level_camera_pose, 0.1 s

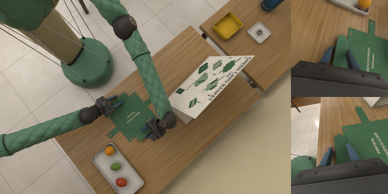R -165 957 131, 63 62 47, 66 -9 -75, 45. L 9 957 -63, -51 79 -35, -66 -10 75, 45. Camera 1759, 0 99 16, 100 0 0
R459739283563562547566491425045 L502739234449579465434490575045

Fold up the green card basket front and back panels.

R460739281 L501739236449579465434490574045
